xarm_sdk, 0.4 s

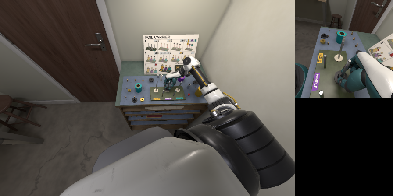R 409 -370 63, -26 28 -93, 75 66 -1, 5, tips 16 33 124, 16 62 125, 6 45 64, -10 42 57, -22 41 52. Base. Camera 58 -35 672, 47 -22 -86, -42 -91 0
arm.set_servo_cartesian([408.7, -370.0, 63.1, -179.5, -22.3, 131.4])
arm.set_gripper_position(45)
arm.move_thumb(15.7, 33.3, 124.0)
arm.move_index(15.9, 62.1, 125.0)
arm.move_middle(6.4, 44.6, 64.3)
arm.move_ring(-10.4, 42.4, 57.2)
arm.move_little(-21.8, 41.4, 52.0)
base.move(0.0, 0.0, 0.0)

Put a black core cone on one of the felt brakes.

arm.set_servo_cartesian([408.8, -369.7, 51.4, -179.4, -22.1, 131.3])
arm.set_gripper_position(0)
arm.move_thumb(17.4, 39.3, 122.1)
arm.move_index(16.3, 56.9, 123.8)
arm.move_middle(6.3, 44.1, 65.1)
arm.move_ring(-10.6, 42.6, 57.1)
arm.move_little(-21.4, 41.4, 51.9)
base.move(0.0, -0.1, 0.0)
